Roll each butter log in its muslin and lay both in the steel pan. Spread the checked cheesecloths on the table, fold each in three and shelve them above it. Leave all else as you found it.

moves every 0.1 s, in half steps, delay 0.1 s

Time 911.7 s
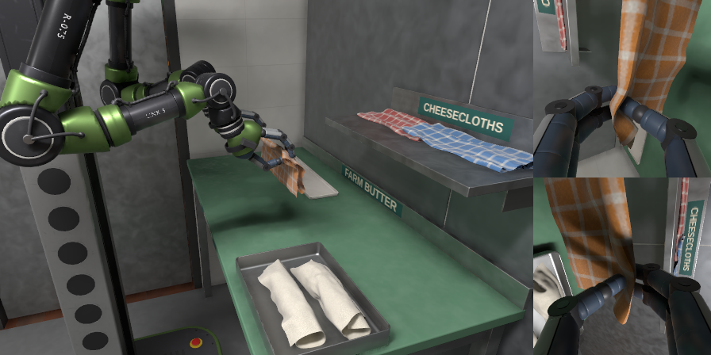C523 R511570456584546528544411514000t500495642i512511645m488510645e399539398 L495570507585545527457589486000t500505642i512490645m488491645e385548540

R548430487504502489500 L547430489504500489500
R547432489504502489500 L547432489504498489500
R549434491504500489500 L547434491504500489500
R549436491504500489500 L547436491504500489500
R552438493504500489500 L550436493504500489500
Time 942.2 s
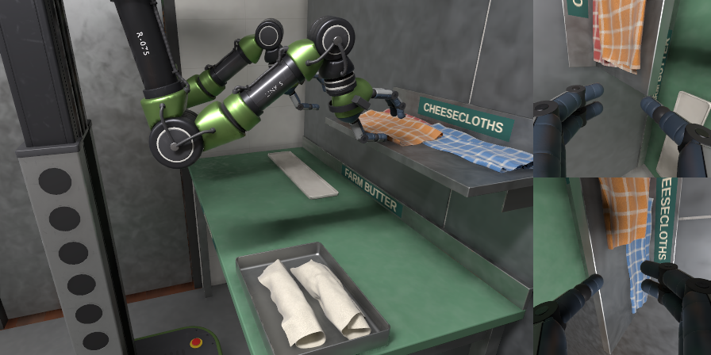C523 R563548441580551530548414517043t500469646i512529647m488529647e455550423 L537547519583551523451586487043t500531646i512471647m488470647e428548523

R462472502504492489500t500497500i500504500m500503500 L469472480502506489500t500503500i500497500m500497500
R466476504503492493500t500490500i500510500m500510500 L472476484500506492500t500510500i500490500m500490500
R468476505503494493500t500497500i500504500m500504500 L474476485501506494500t500503500i500496500m500497500
R468478505503494495500t500489500i500511500m500511500 L474478485501506494500t500511500i500489500m500489500
R468478505503494495500t500497500i500503500m500504500 L474480485501506494500t500503500i500497500m500497500
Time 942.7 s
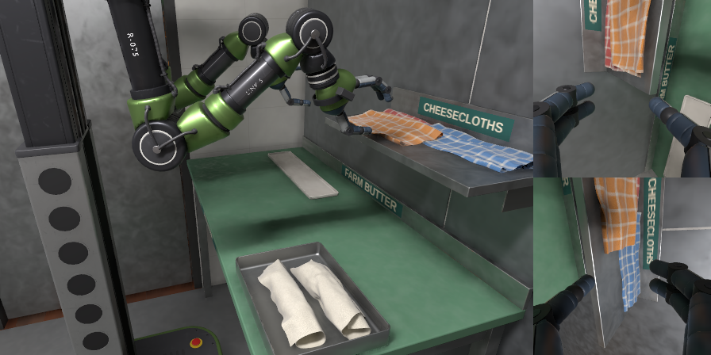C523 R556542441582545535541411518060t500461646i512538647m488538647e447551423 L532542515587545519456589490060t500539646i512462647m488462647e422550523

R470478505503494495500t500489500i500511500m500511500 L476480485501506494500t500511500i500490500m500489500
R472480504503494493500t500496500i500504500m500504500 L478482486501506494500t500504500i500496500m500496500
R475482506503494493500t500489500i500511500m500511500 L478482486503506493500t500511500i500489500m500489500
R477484505503494495500t500496500i500504500m500504500 L481484488t500504500i500495500m500496500
R477486505503494495500t500489500i500511500m500511500 L483484487501506496500t500511500i500489500m500489500
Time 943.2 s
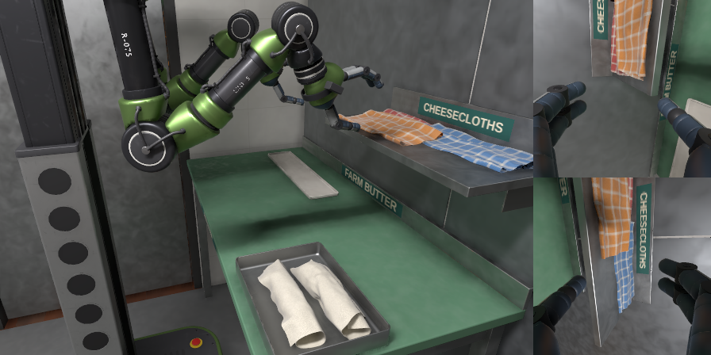C523 R550538442582541540537409518084t500449646i512550647m488550647e443551422 L527538511590541516460591493083t500551646i512451647m488451647e418550523

R479488505503494495500t500495500i500505500m500505500 L485488489501506496500t500505499i500495499m500495499
R480488504503494493500t500488499i500512499m500512499 L486488491501506494500t500512499i500488499m500488499
R482488504t500495499i500505499m500505499 L486490493501506494500t500505500i500495500m500495500
R484492504501494496500t500488500i500512500m500512500 L490492492501506494500t500512500i500488500m500488500
R489494505503494495500t500496500i500504500m500504500 L492494494501506494500t500503500i500497500m500496500
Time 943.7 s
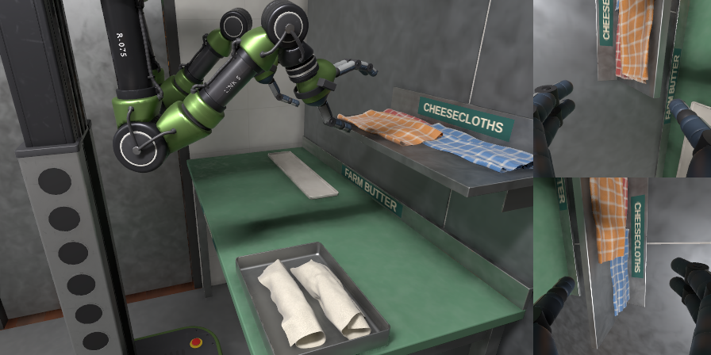C523 R546535443582537544533407517107t500437645i512561647m488561646e439551422 L525535509592537512463593495107t500563646i512439647m488439647e415551524

R493496504503494495500t500490500i500510500m500510500 L495496495t500509500i500490500m500490500
R495496503t500493500i500507500m500507500 L496498499501504496500t500508500i500492500m500492500
L498498498
Ri500502500
hold
